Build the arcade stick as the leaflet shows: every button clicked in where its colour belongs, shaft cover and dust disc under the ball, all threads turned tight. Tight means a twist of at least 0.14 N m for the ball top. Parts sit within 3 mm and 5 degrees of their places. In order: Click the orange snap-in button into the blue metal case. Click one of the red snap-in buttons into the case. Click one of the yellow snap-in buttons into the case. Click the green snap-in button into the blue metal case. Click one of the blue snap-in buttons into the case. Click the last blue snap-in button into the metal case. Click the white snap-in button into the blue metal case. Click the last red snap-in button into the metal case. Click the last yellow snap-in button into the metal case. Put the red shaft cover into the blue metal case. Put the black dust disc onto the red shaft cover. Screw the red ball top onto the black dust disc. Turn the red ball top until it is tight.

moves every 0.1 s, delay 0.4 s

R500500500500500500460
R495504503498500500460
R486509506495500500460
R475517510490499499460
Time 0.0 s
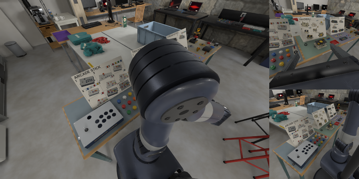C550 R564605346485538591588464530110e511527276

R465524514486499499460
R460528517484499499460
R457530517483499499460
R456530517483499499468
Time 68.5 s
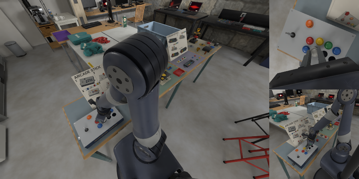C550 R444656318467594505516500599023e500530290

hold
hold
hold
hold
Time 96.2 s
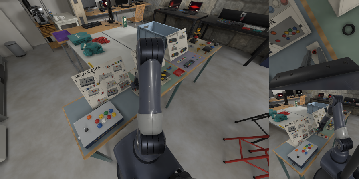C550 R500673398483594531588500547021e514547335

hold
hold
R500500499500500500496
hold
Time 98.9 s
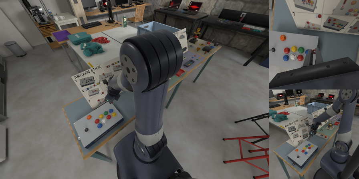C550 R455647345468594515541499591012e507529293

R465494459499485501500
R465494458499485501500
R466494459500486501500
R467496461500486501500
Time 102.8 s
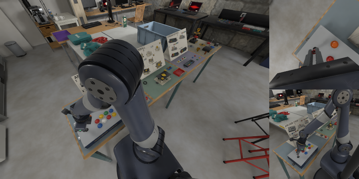C550 R420652302465594496489500599012e490532288

R501505500
R501505500
R501504501
R501504501
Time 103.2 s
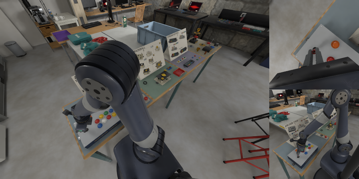C550 R420654302465594496489500599012e489532288

R501505500
R501505500
R501505500
R501504500
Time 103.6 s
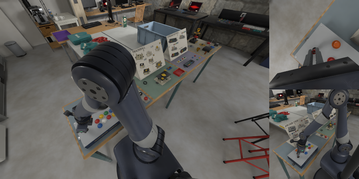C550 R420657302465594496489500599012e487533289

R501505500
R501504500
hold
R501501500
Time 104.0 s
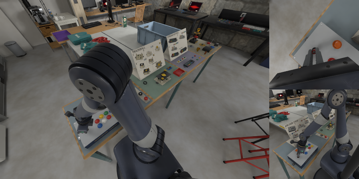C550 R420659302465594496489500599012e484534289

hold
hold
R501500500
hold
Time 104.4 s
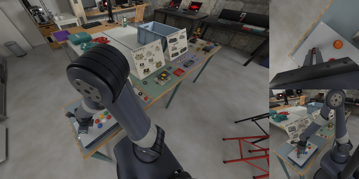C550 R420660302465594496489500599012e483535290

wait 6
R501499500500500500516
hold
hold
hold
R500498501
R500490501
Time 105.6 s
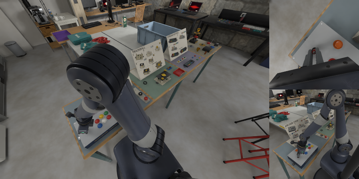C550 R420660302465594496489500599017e483535290

R502480502500500500519
R508471506500502500500
R516470514500506500500
R527483524500511500500
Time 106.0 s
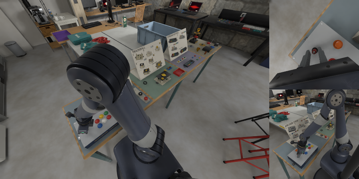C550 R420660302465594496489500599028e484534290

R536497533499515500500
R539505536499516500500
R540506537500516500500
R541506537501516499500
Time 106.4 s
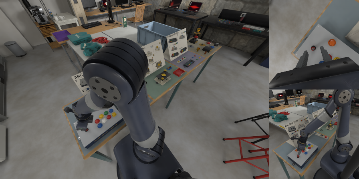C550 R424648306465594499495500600047e498530287

R541505537501516499500
R541505537500516499500
R541506537500517499500
R541506537501517499500
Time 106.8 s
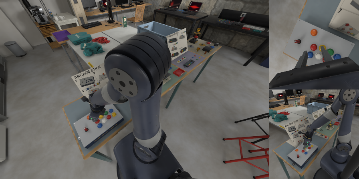C550 R439650320465594505516501599047e503529288

R541506537501516499500
R542506537500516499500
R542506538500517499500
R540506537501516499500
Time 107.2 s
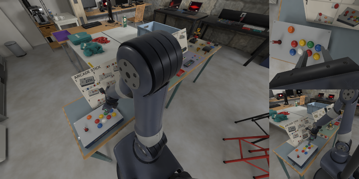C550 R458652338468594514542501591047e507529292

R541506537501516499500
R542506537500517499500
R542506537500517499500
R541506537501516499500
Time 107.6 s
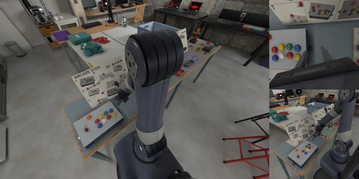C550 R473654351472594520560501580047e509530297

R542506537501516499500
R541507536500517499500
R537510533500516499500
R525517523500510499500
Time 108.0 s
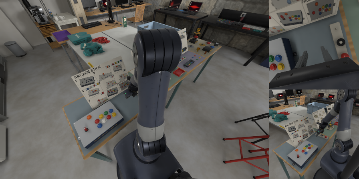C550 R493657369479594526579501561047e514532309

R514522513501505499500
R506520506
R502513501
R501507499500500500500
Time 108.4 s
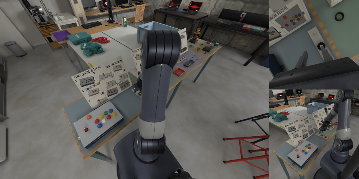C550 R509661384486594530591501542047e518537319

R500504499
hold
hold
hold
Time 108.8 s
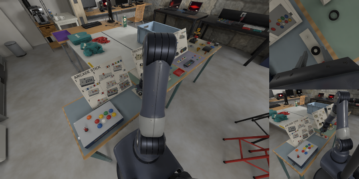C550 R511668386487594531592500539047e519540325

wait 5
R500500499
hold
hold
hold
R501502500
R501506501
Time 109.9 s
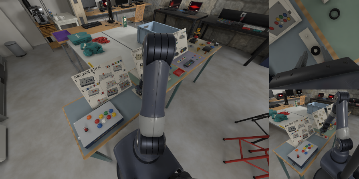C550 R511669386487594531592500539047e519541326

R501509501
R501509500
R501507500
R500506500
R500504500
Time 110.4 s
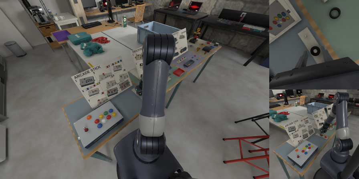C550 R511671386487594531592500539047e519542328

R500502499
hold
hold
R500499500500500500495
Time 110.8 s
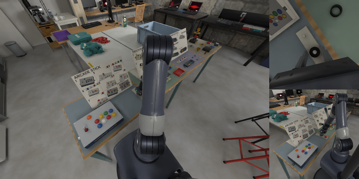C550 R511674386487594531592500539047e519543330

hold
R500500500500500500495
R500500499
R500500499500500500495
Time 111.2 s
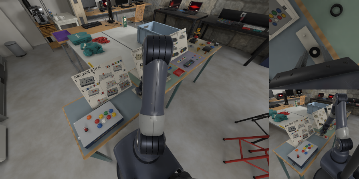C550 R511674386487594531592500539042e519544330

hold
R500499500500500500495
R500499500500500500504
hold
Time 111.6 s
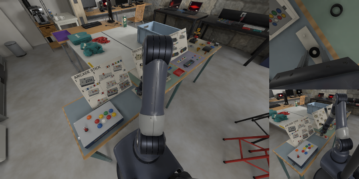C550 R511674386487594531592500539037e519544330

hold
R500493499
R501484499
R501474500
R499468499
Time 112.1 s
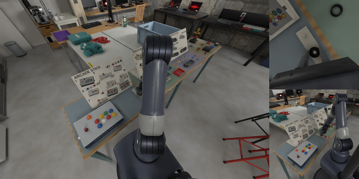C550 R511674386487594531592500539036e519544330

R491465492500497500500
R482466483500493500500
R472478474500489500500
R463489468500485500500
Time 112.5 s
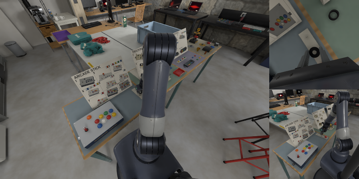C550 R511666386487594531592500539036e519540325

R459495465500484501500
R460496465499484501500
R460495464499484501500
R460495464500484501500
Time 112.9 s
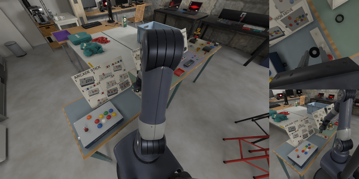C550 R502654378484594529586499550036e516533311

R460496464500484501500
R460496464500484500500
R460496465499484500500
R460495465499484501500
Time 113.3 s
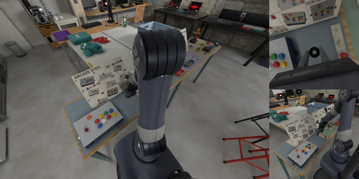C550 R485652362477594524572500569036e512530301

R460495464499484501500
R461496464500484501500
R460496464500484501500
R460495465499484501500
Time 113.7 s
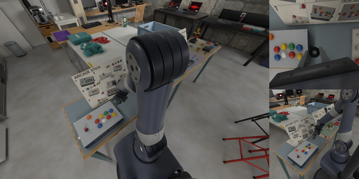C550 R467651347473594518554499584036e510529293

R460495464499484501500
R460496464499485501500
R460496464499484500500
R460495464499484500500
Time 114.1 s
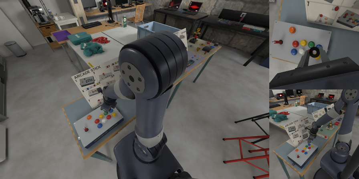C550 R448649329469594510530499596036e507528288

R460496464499484501500
R463498467499485501500
R471506474500488501500
R481514483500492501500
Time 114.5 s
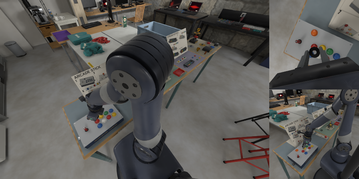C550 R434647315468595504510500600036e503529287

R491515492
R498511498
R501507500
hold
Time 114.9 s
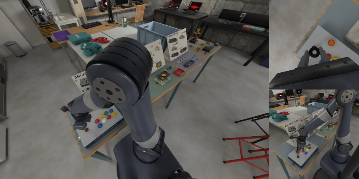C550 R420648302467594497490499600036e495530286

R500501501
hold
R501500500
hold
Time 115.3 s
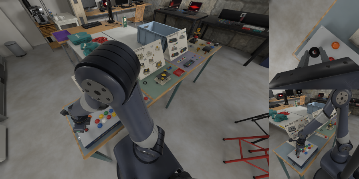C550 R418653301467594496488500599036e489532287

hold
hold
hold
hold
